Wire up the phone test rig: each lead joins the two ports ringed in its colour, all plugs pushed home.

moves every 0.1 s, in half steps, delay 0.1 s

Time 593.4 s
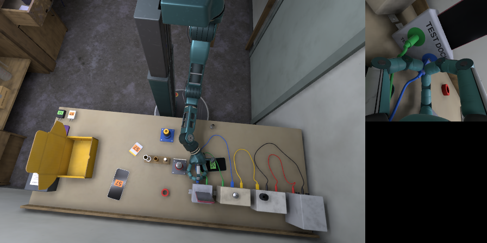C572 R520758250498523403413452490007t500485637i505503633m487508637e517726369

R500496500514504498500t500506496i499499499m509495494
R502496498514502498500i500500501
R502498498512502498500t500507496i499499499m510494493
R500496498512502500500i498499499m511494493
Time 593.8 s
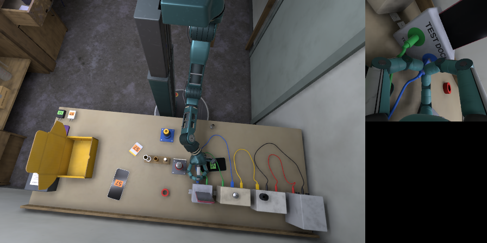C572 R520758250497533406412454487007t500486637i505503633m487507638e517725368

R500496498514502500500t500508495i497498498m511493492
R500496498514502498500m512493492
R500496498512502498500t500509494i496498497m513492490
R500496498512502500500t500510493i495497496m514492489
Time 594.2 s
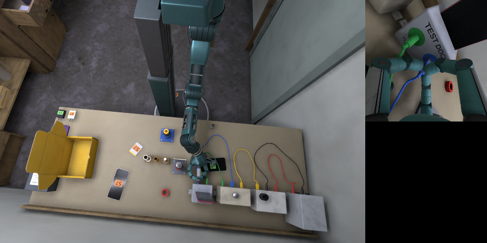C572 R520757250496542409412456484006t500486637i504502632m487507638e517724365

R500496498512502500500
R500496498512502498500
R500496498512502498500
R498496498512502500500
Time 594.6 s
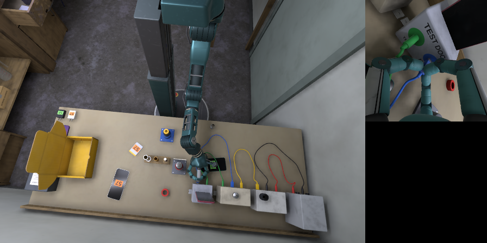C572 R520757250495550414411459481006t500486637i504502631m487507638e516723363

R498496498508502500500
hold
hold
R500498498t500511493i495497497m515491489
Rm516491488
